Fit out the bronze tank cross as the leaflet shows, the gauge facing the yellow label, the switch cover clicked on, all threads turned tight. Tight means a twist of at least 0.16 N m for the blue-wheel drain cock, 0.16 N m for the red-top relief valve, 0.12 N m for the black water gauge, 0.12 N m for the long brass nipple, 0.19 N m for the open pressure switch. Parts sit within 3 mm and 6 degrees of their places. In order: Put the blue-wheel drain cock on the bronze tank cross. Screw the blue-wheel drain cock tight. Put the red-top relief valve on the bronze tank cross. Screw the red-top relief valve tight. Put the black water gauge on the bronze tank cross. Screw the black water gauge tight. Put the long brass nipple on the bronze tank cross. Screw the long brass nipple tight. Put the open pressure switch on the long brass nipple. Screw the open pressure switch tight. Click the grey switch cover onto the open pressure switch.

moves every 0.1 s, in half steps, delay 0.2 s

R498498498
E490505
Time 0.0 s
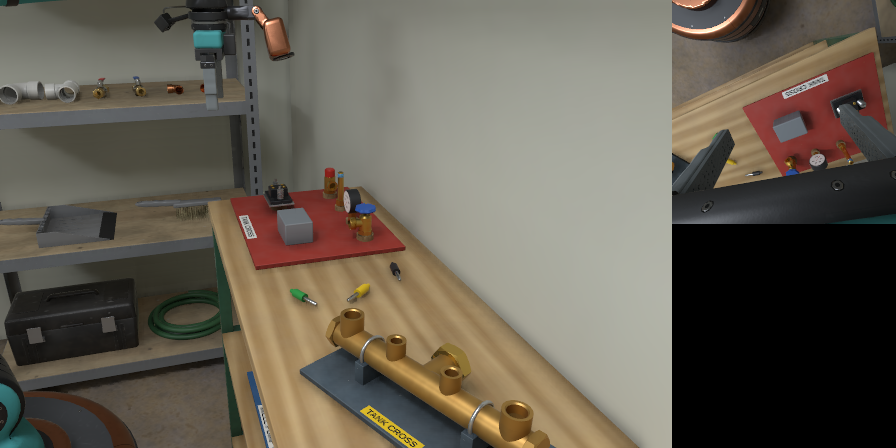C523 R446551521500600500490500599110

E465519
E432537
E402553
E386561
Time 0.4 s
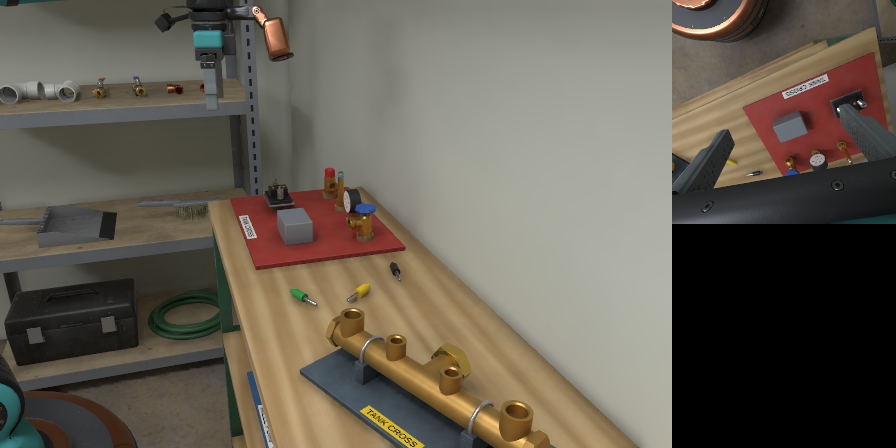C523 R446551520500600500490500599110

E391559
E415546
hold
hold
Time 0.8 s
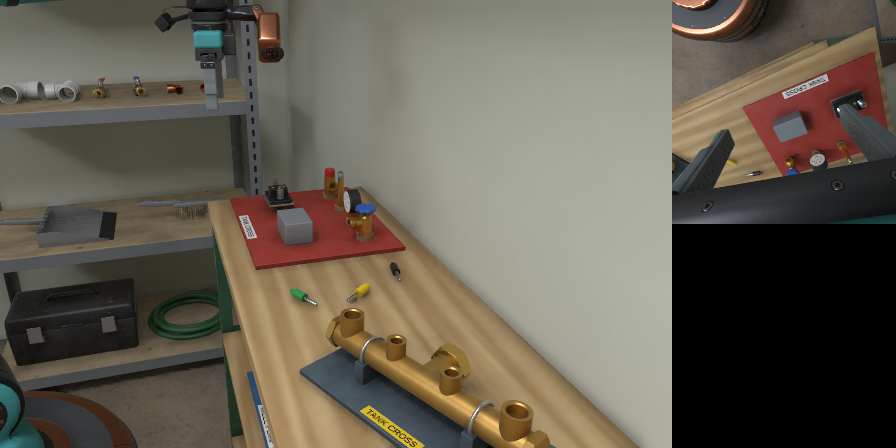C523 R446551520500600500490500599110

hold
hold
hold
hold
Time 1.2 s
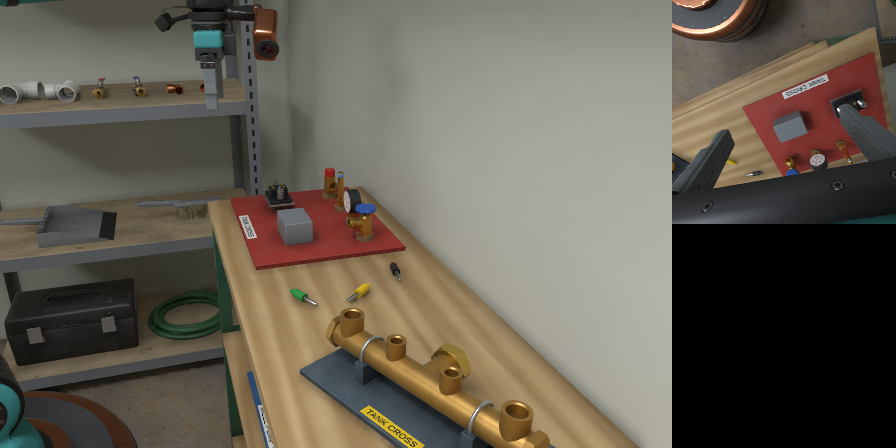C523 R446551520500600500490500599110

hold
E504502
E524506
E555513
E591520
E620526
E635530
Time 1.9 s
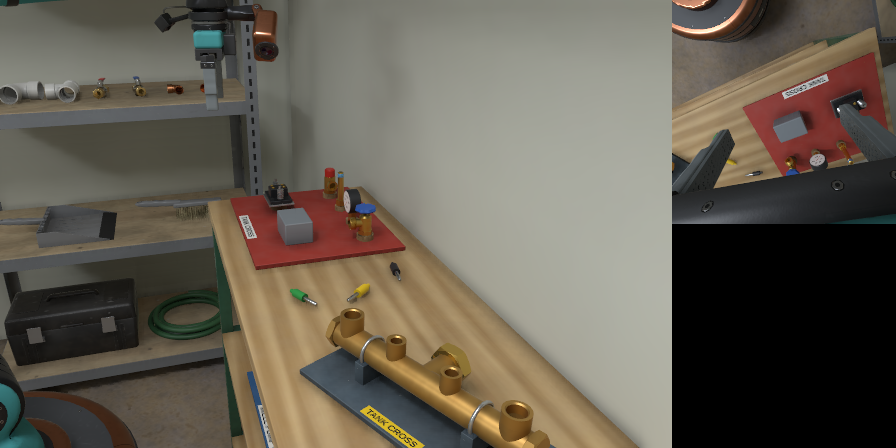C523 R446551520500600500490500599110

E634530
E618526
E587519
hold
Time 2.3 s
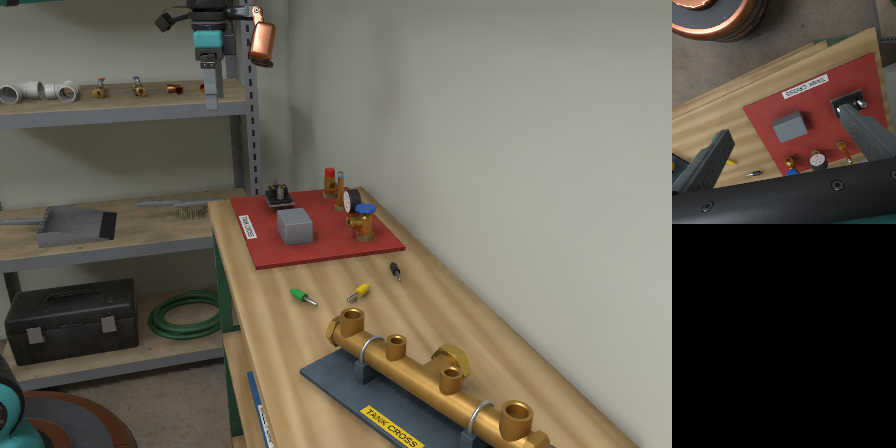C523 R446551520500600500490500599110

hold
hold
hold
hold
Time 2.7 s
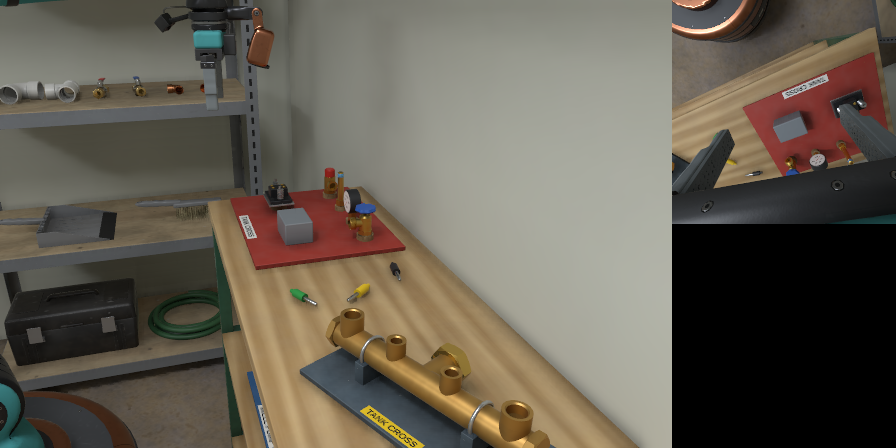C523 R446551520500600500490500599110

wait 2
R508492499502494498460
R520488498505488494460
R540486500510476485460
R558486501518466472500
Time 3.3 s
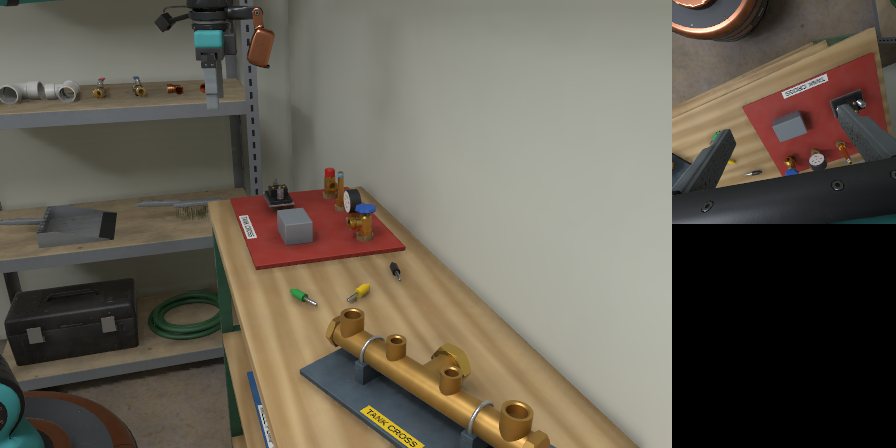C523 R448550521501600501487499599085

R572488503524456453500
R583488504529450439500
R586486504526444428500
R590486503520440422500
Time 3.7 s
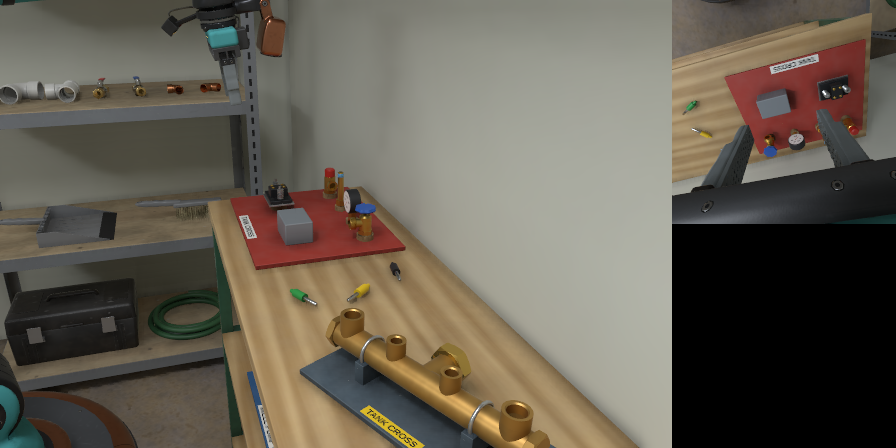C523 R457549521515598511469494595067

R592486501503434427500
R595488500486430432500
R597492498469428444500
R598496497457426452500
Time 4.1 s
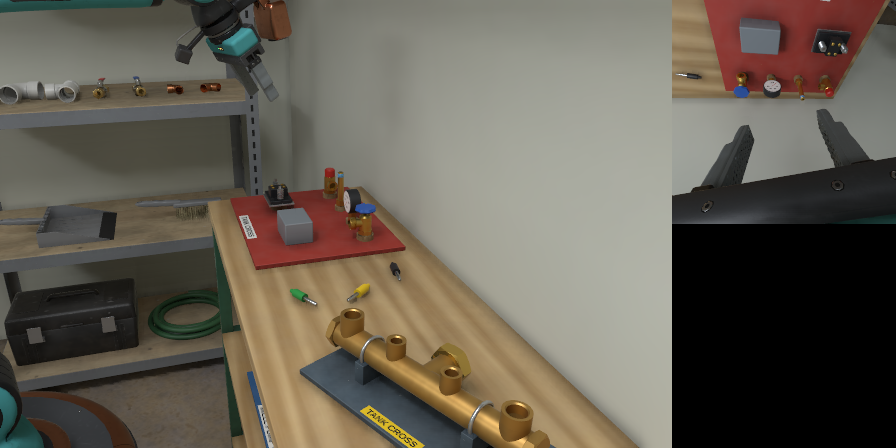C523 R473547522547583531435508575067

R598498496449424458500
R595500493445424461500
R594508493443424471500
R590516491440426482500
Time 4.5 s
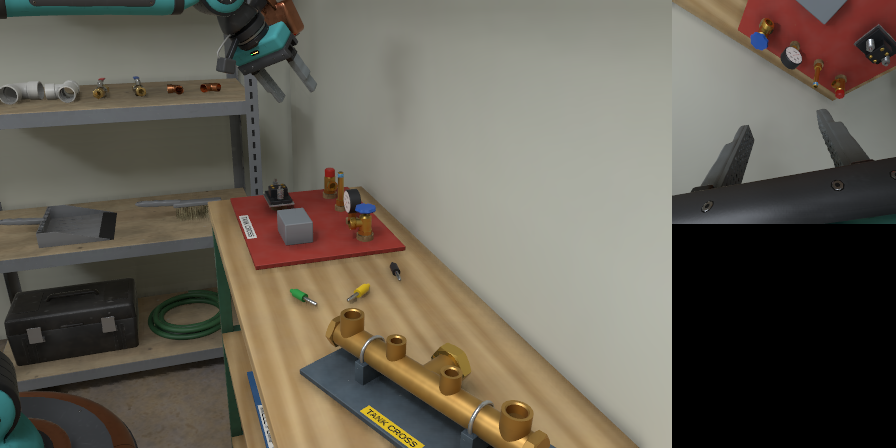C523 R487547522553579532418538542067

R583528491439430505500
R571540489437434526500
R562552488441440544500
R557566487444444554500
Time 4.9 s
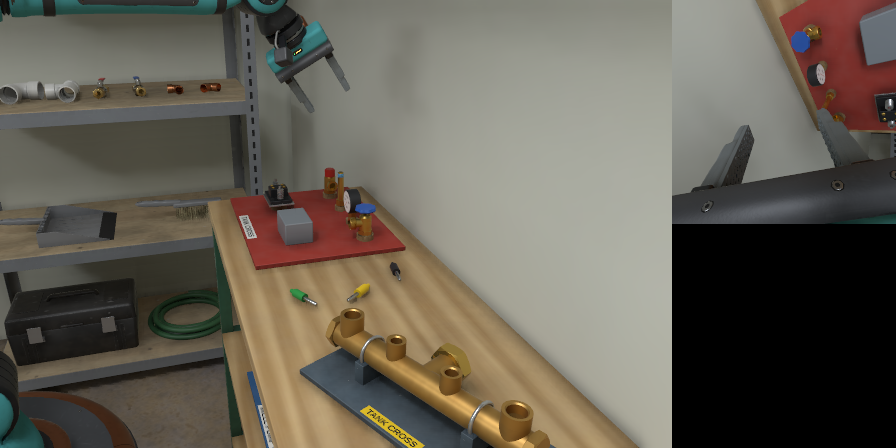C523 R503551520544587524413548485067

R553588489455448555500
R550610488462452552500
R543630490474462538500
R535640493485472526500
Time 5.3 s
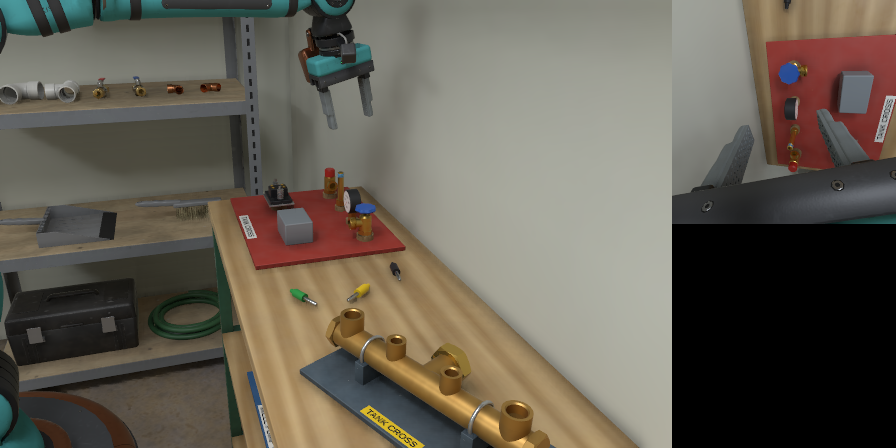C523 R511562519516598508414518453067

R521636495491484513500
R512620497495490506500
R505592496499496502500
R501564498
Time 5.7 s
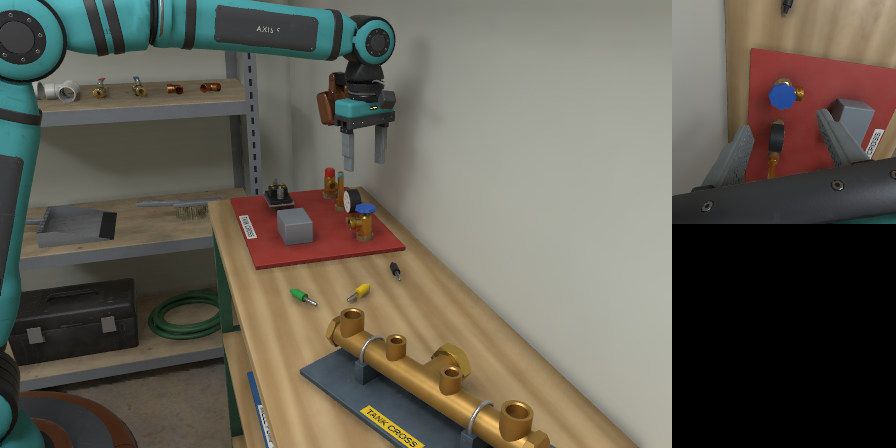C523 R517584518500600500421500439067

R500536497
R498518499
hold
hold
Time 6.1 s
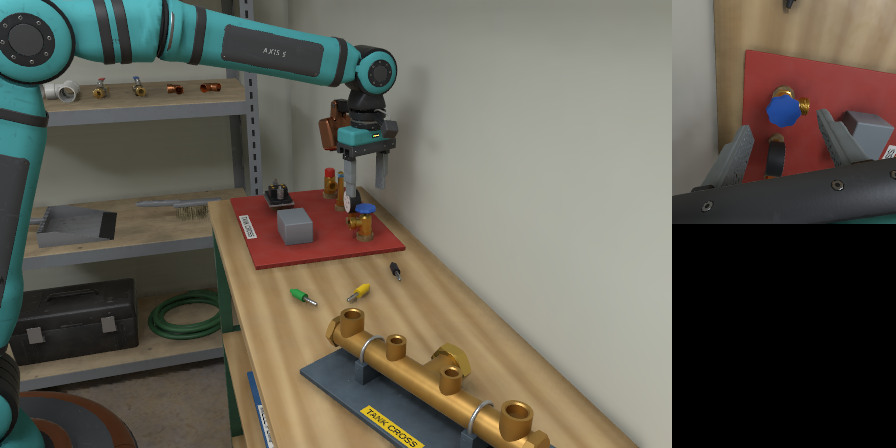C523 R518595518500600500422500438067

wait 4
R498494496
hold
hold
hold
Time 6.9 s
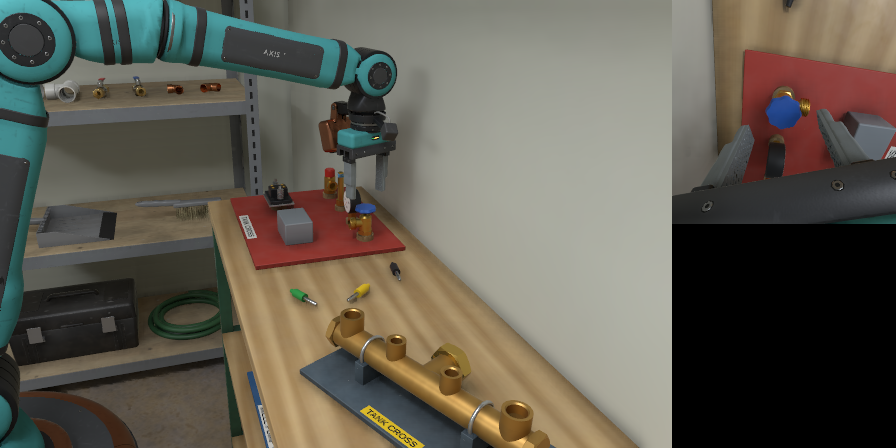C523 R517595518500600500422500438067

hold
R498510499
R498522499500498500500
R498538499
R498544499
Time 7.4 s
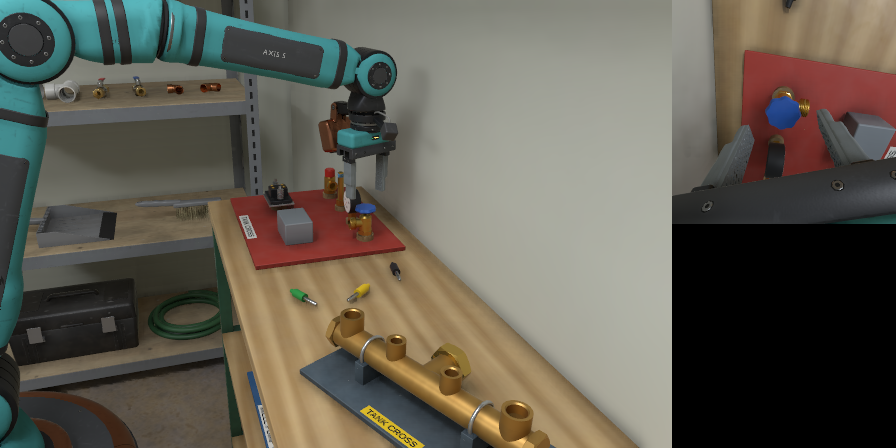C523 R517596518500600500422500438067

R497542498
R497534497
R498524499
R498516499
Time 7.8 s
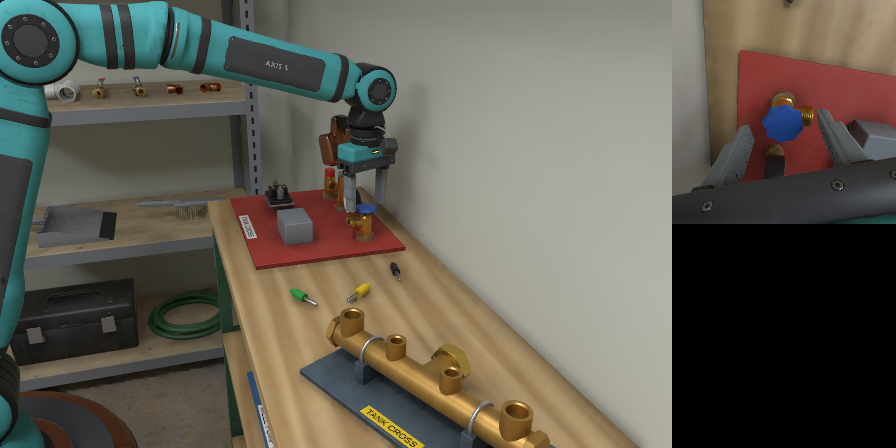C523 R517603518500600500422500437067

R498508499
hold
hold
hold
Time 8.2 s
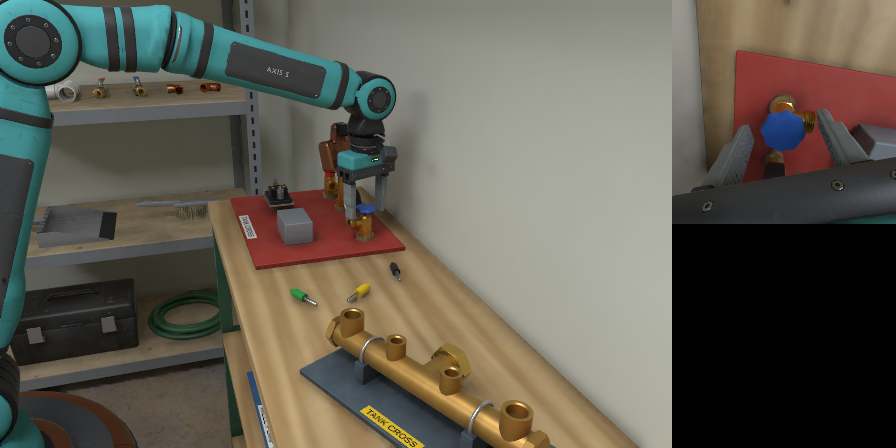C523 R517606518500600500422500437067

R498496499500500500462
hold
hold
hold
R500490497
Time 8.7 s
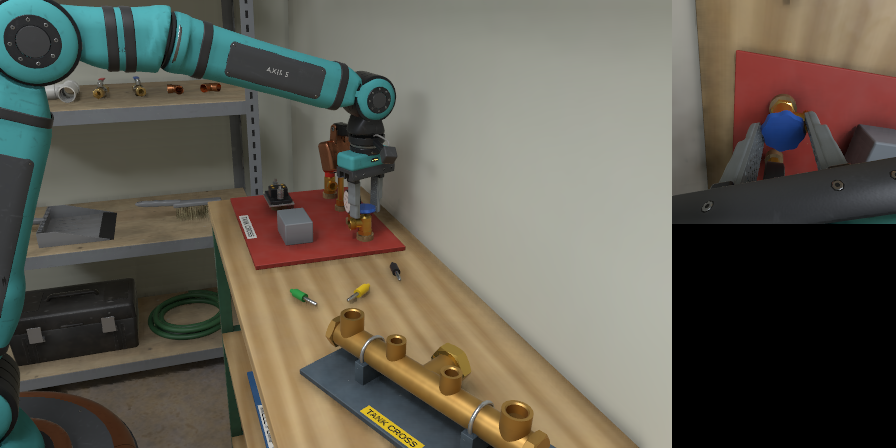C523 R517606518500600500422500437040

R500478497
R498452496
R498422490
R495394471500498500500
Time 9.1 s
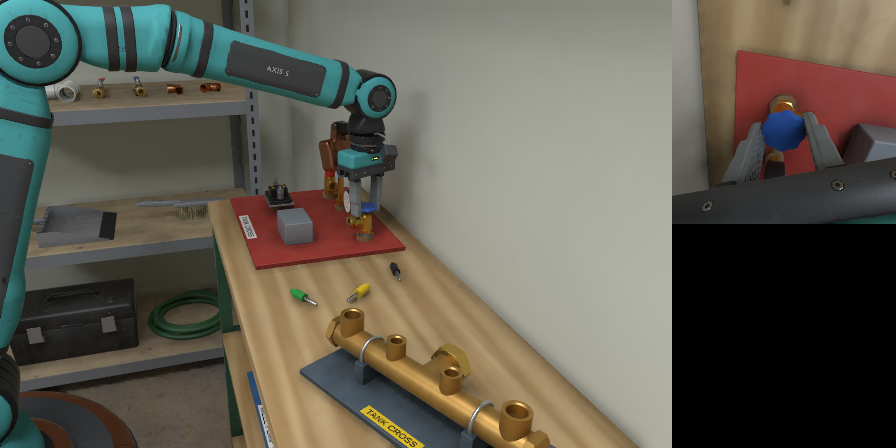C523 R518604518500600500422500437040

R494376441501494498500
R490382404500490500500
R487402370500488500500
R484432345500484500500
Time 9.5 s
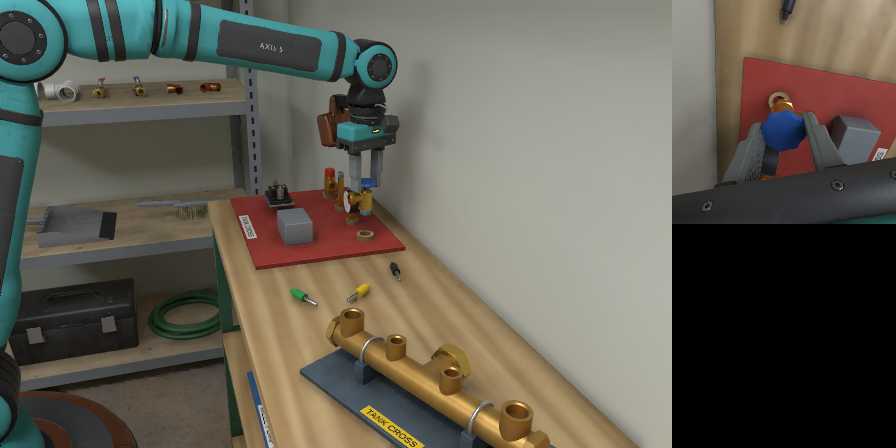C523 R517589513500600500423500436040

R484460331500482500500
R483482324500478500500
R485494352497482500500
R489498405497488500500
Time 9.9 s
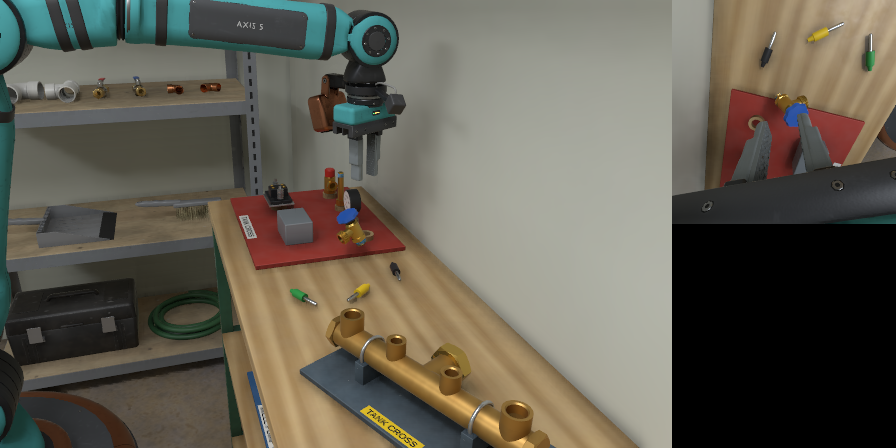C523 R515577485500600501430501428029

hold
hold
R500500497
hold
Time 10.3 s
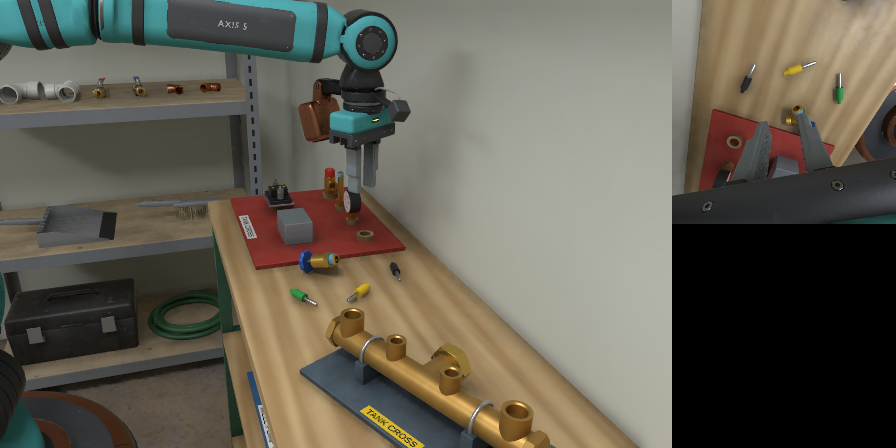C523 R513577474500600500434500425029

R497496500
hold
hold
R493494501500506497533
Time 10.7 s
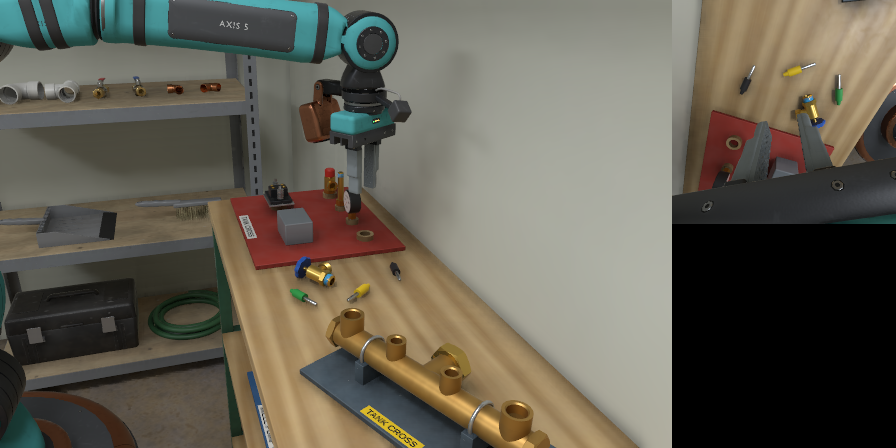C523 R514577474500600500434500425029

R490492504499516496500
R481490506496532493500
R474490507493550490500
R468492510491568483500
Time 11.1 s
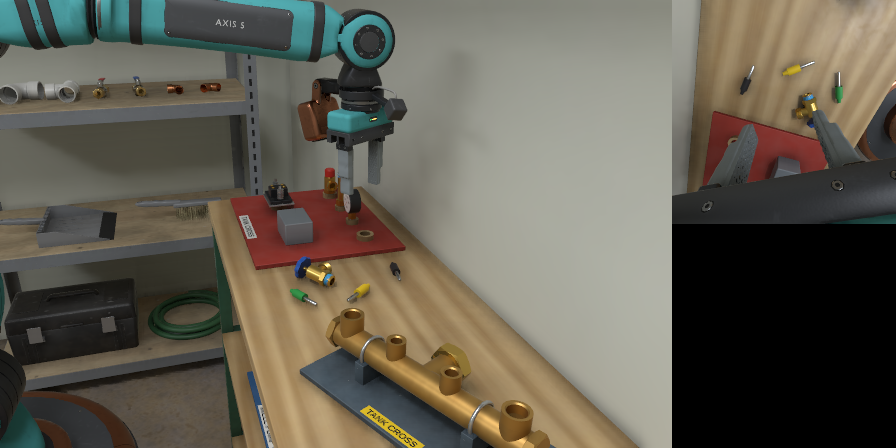C523 R513577474501600500431501428062

R463494513491582479500
R462496512493590475500
R463496510495594472500
R466498510497596469500
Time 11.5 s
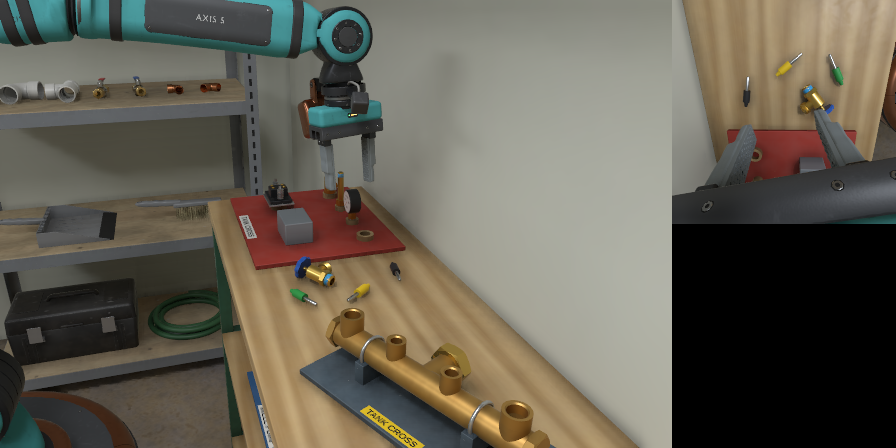C523 R508576476509599493409505458062

R467498510500596465500
R469500511504594464500
R468498509507592462500
R469498509507592460500
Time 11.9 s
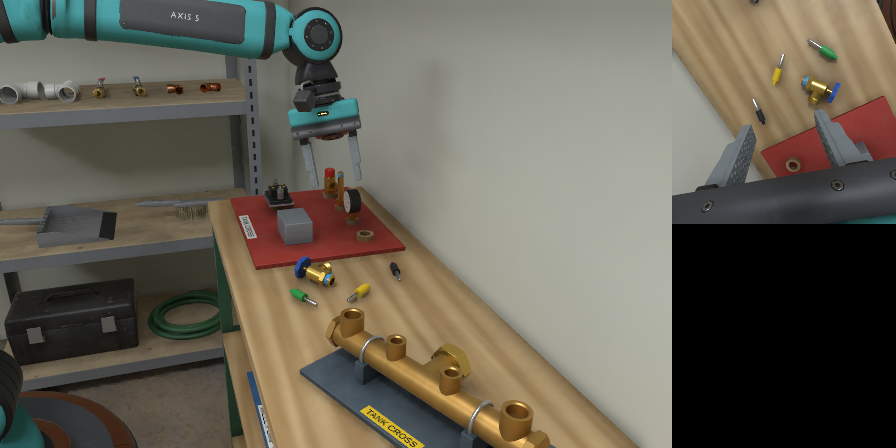C523 R502576478521596482404523516062

R469498508510590457500
R469500510512590455500
R469502508515588454500
R468504510518586451500
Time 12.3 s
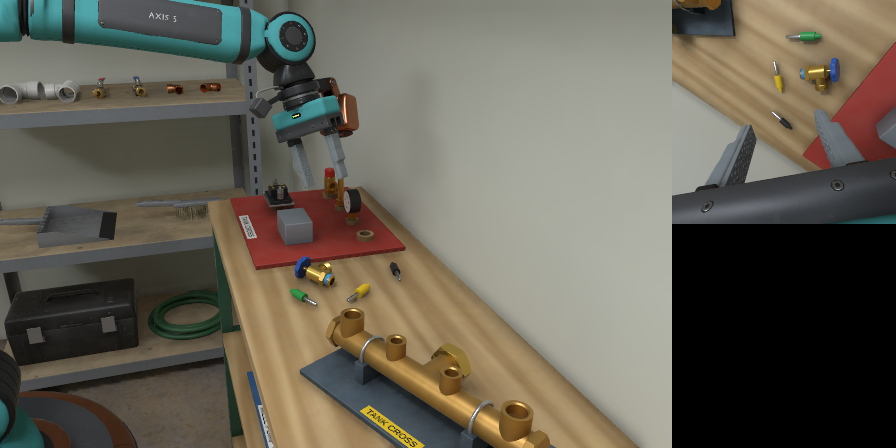C523 R498576479530592475427539556062

R468506510521584450500
R466512510523582446500
R466514510524582445500
R464526512527580445500
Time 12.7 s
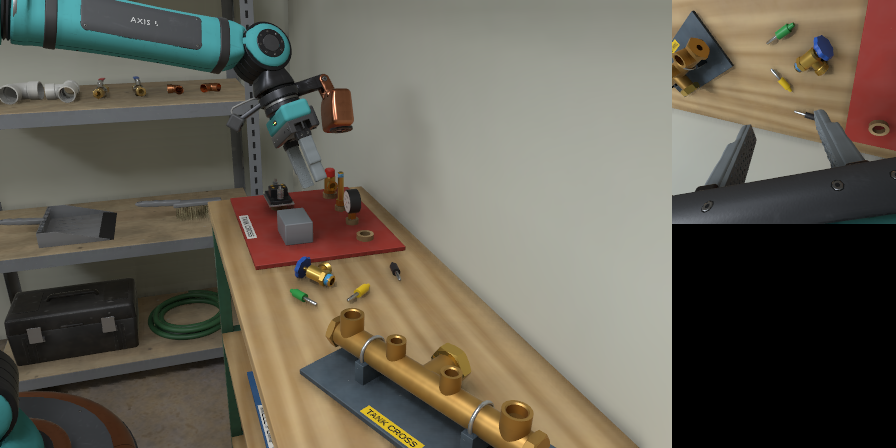C523 R493577481539586467474545585062

R463538512530576444500
R461560513530570443500
R462580512527562447500
R468596511522548459500
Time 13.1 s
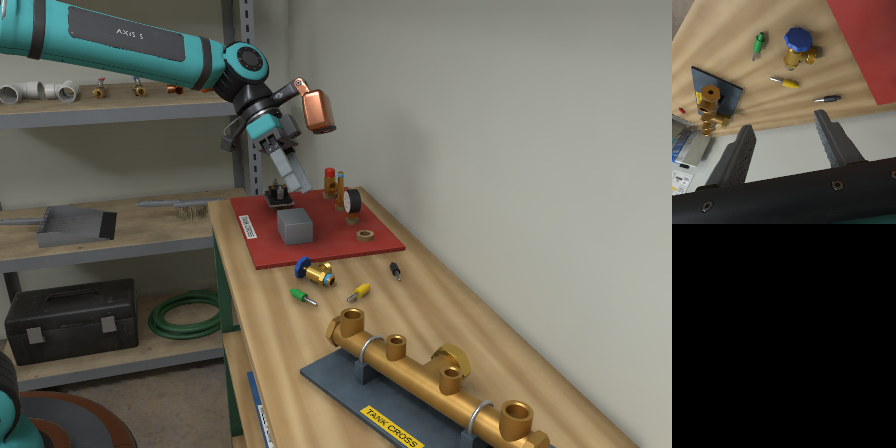C523 R488582483548577459526532591062

R477598508516532473500
R486584503510518485500
R491562501
R494536499
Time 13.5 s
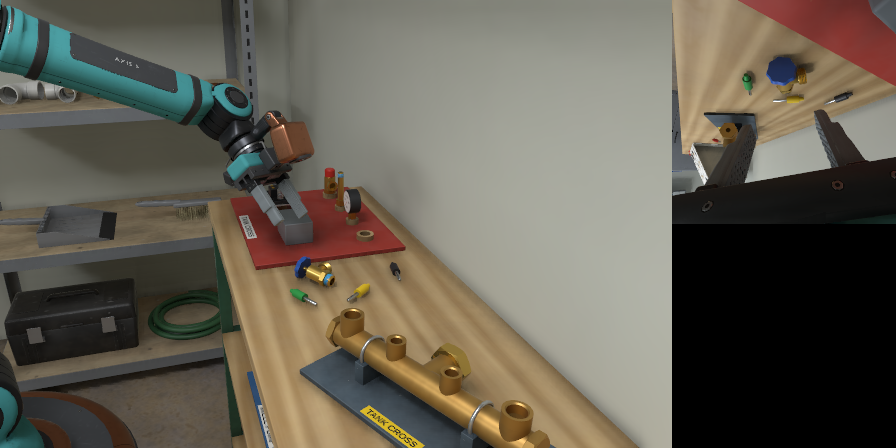C523 R483599485554571454555512583062

R497518499
hold
hold
hold
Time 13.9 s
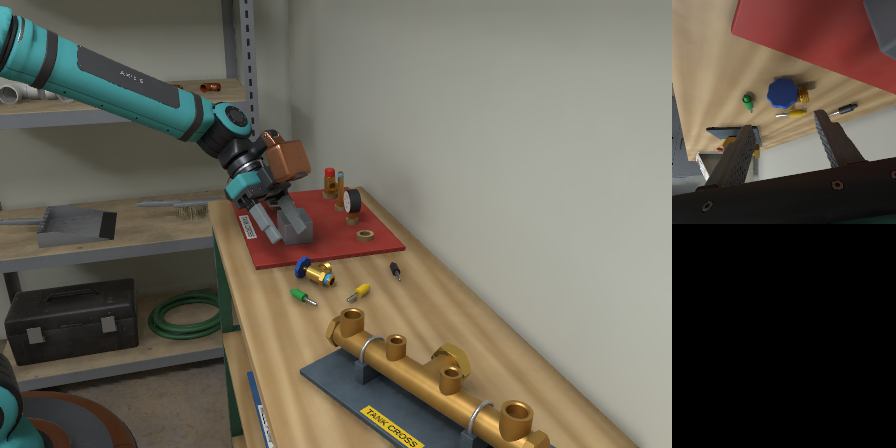C523 R482604485554570454556510582062

hold
R506516491505500497500
R515534483510502493500
R525554473512502492500
R528560471512502492500
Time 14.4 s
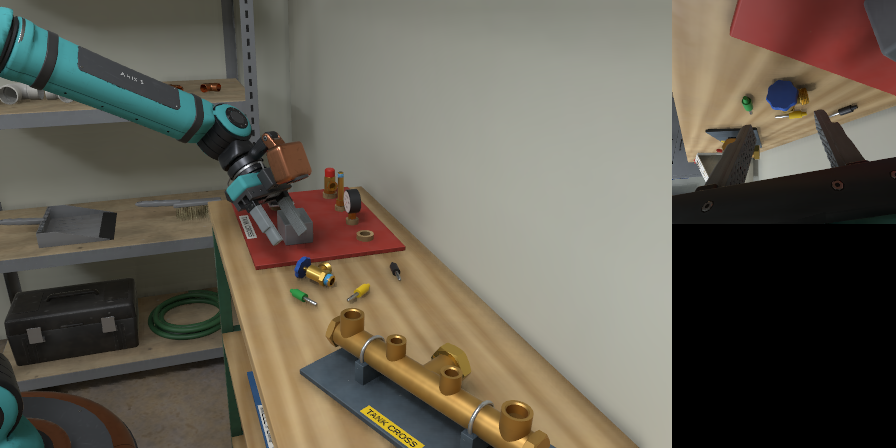C523 R483605484555571455556509582062

R528558473507500493500
R523550477505500494500
R517536486
R512524489
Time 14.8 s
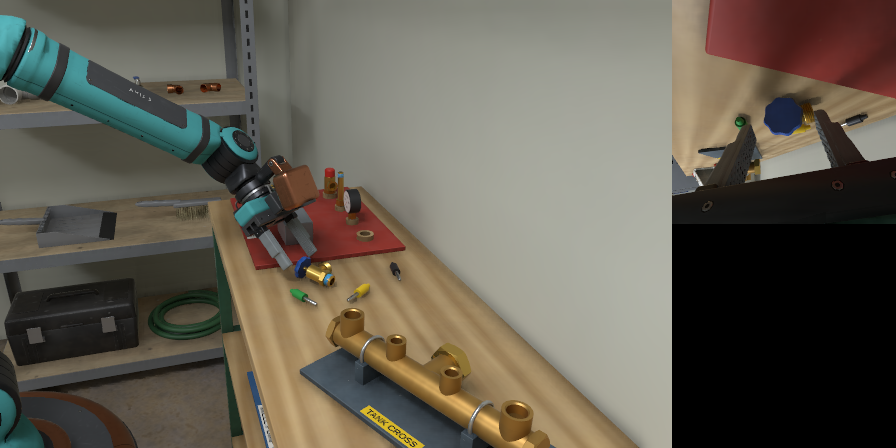C523 R488615480557571458557502582062

R505512494
hold
R499500498
hold
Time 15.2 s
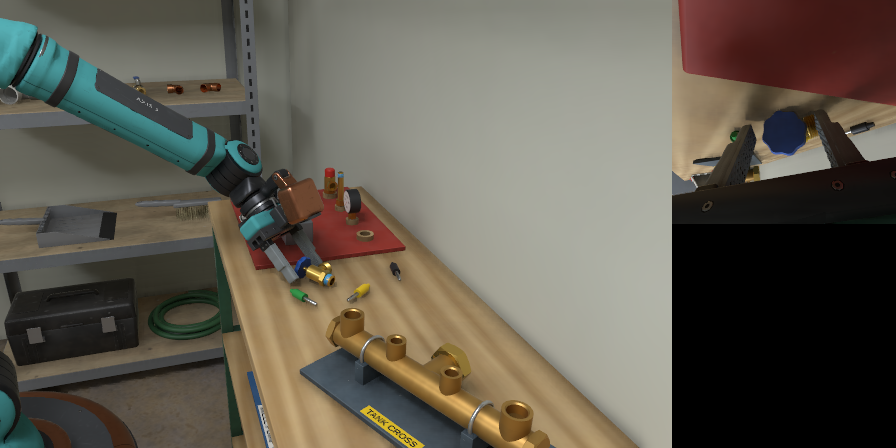C523 R490619478558570459557501582062

hold
hold
R499498498500500500467
hold
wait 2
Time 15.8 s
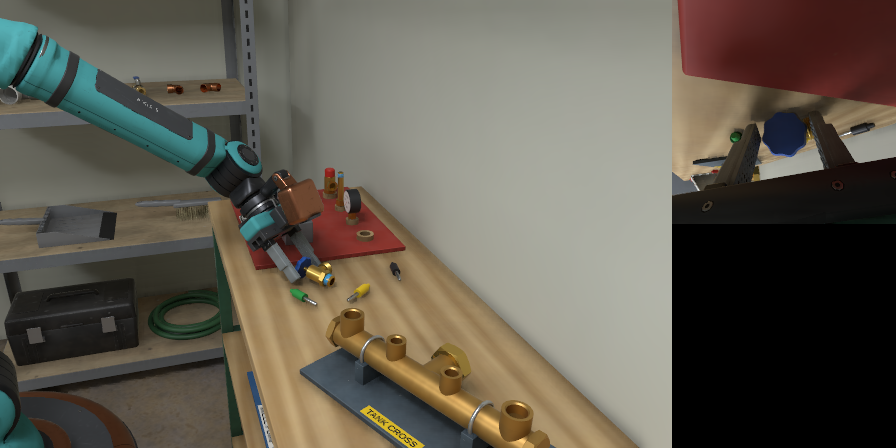C523 R490619479558570459557501582040

R499496498
R499486498
R499470498
R499440498500500500500
R498412494498498501500
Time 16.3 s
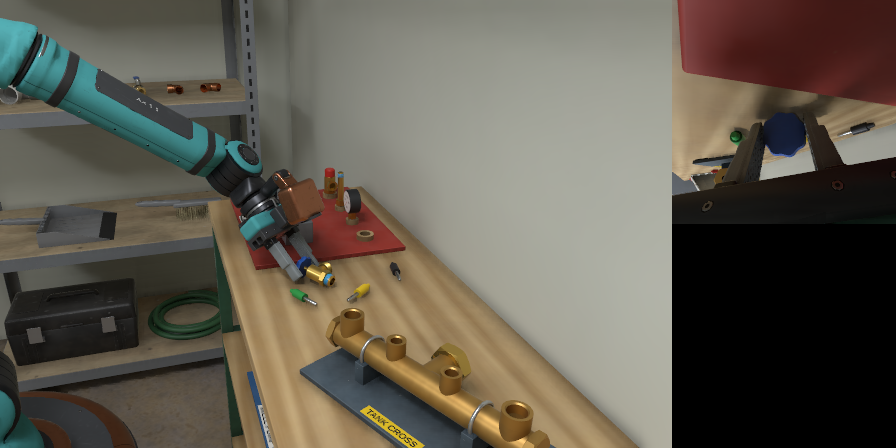C523 R490618478558571459557501582040

R503382483492492506500
R507364468486484512500
R514364449474470522500
R518378431463458531500
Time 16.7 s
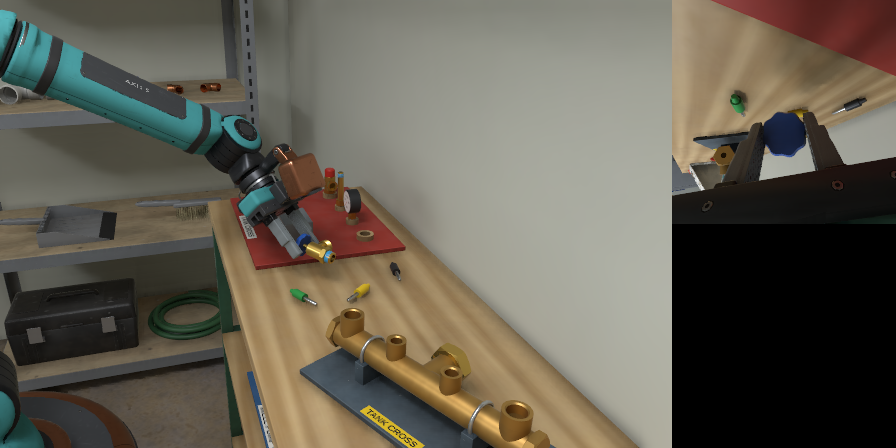C523 R490605477557571459555504583040

R522404422454446541500
R523430417449438546500
R521452418447434550500
R521464421446430549500
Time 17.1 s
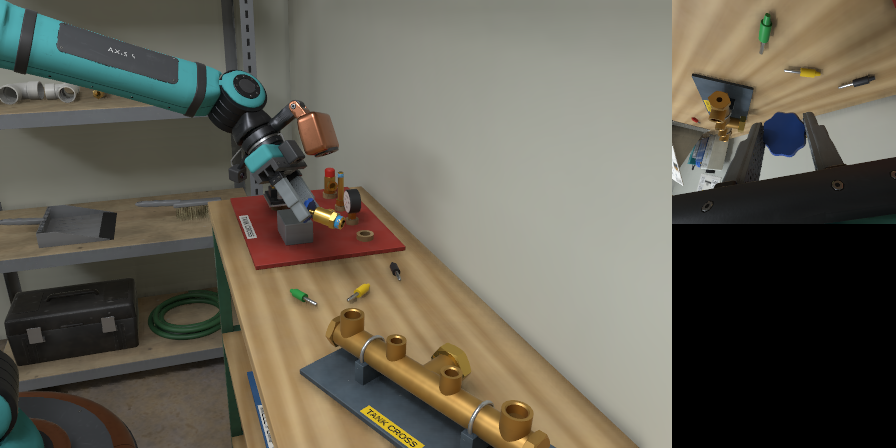C523 R493586467554573458531529590040

R520476424446430552500
R519482427448428552500
R518490428450428553500
R518494428450428553500
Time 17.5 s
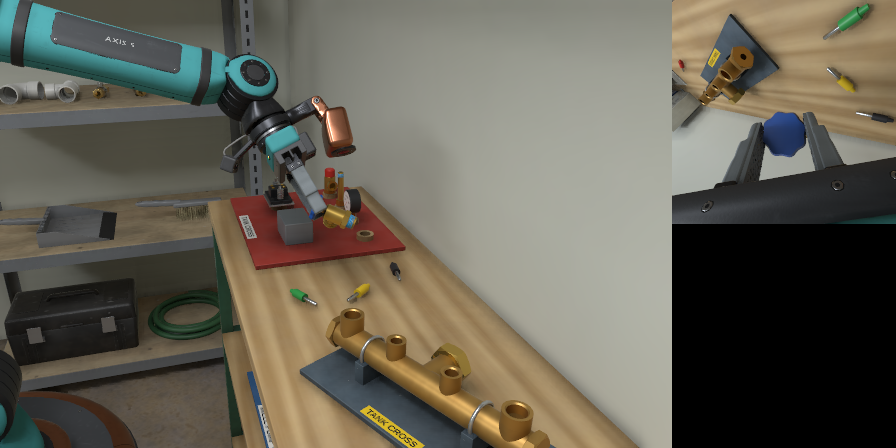C523 R497581454549575456485558580040

R518494429452428555500
R519496430453428555500
R519496430453426555500
R519498426455426555500
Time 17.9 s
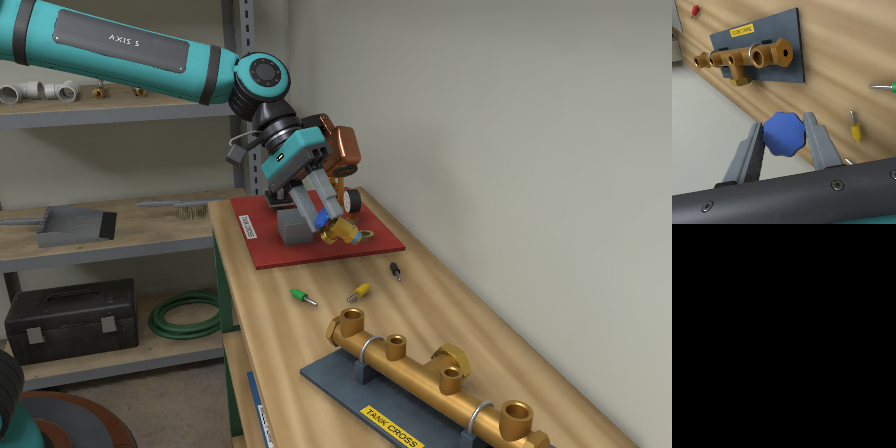C523 R500580443545577454439564548040

R518496425456426555500
R521496423458426557500
R521498420459428558500
R522500419461430556500
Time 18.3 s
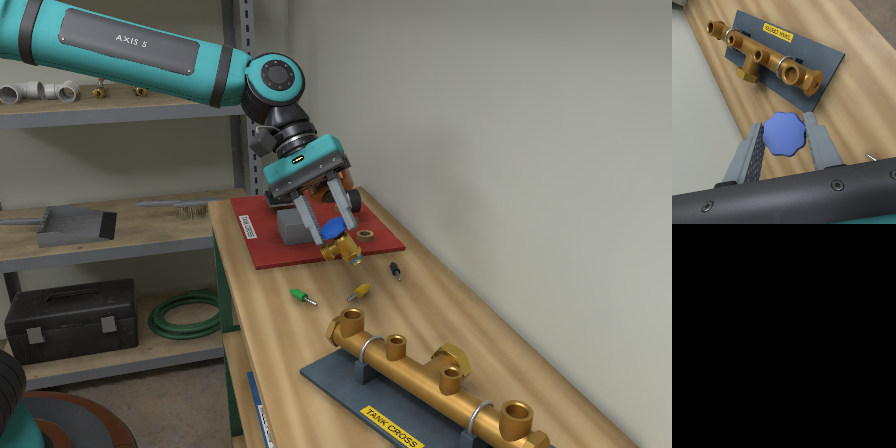C523 R504580431540578452411546501040

R522500421467436549500
R519498426471444542500
R515502441479460531500
R510506458485474522500
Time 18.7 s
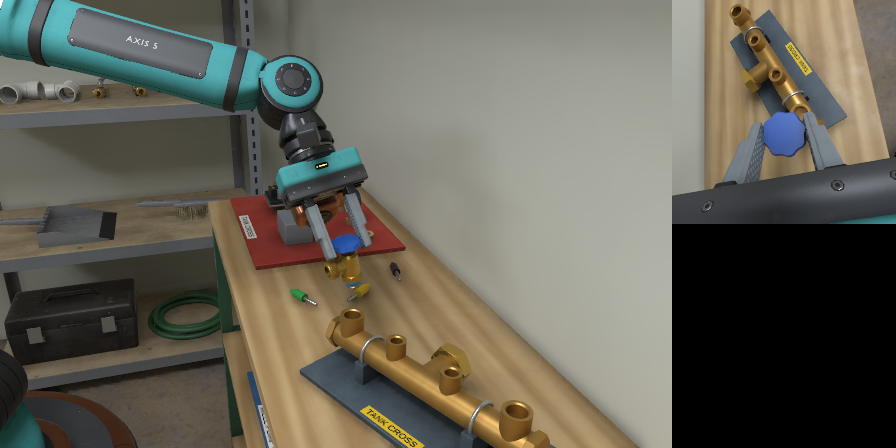C523 R508581417534580450411511456040

R504506477491486511500
R501504491
hold
hold
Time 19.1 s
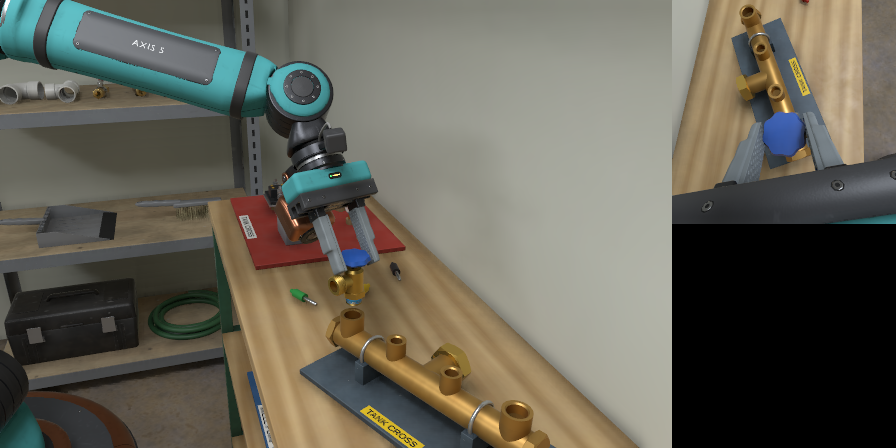C523 R509582411533580449416500445040

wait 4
R498498503
hold
hold
hold
